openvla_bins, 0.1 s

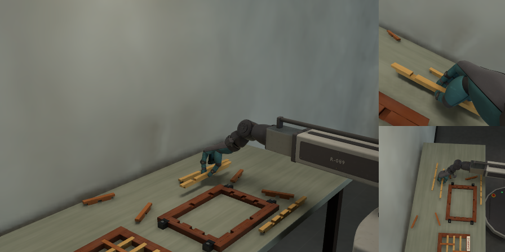R 68 175 1571, -27 96 11, -76 -28 59, 10, tips 16 35 121, 23 61 122, 7 60 123, -8 29 64, -17 31 57. Base. Camera 687, 0 -95 -30

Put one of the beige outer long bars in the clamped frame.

128 128 128 128 128 128 0 128 128 128 128 128 128 128 128 128 128 128 127 128 128 128 117 134 128
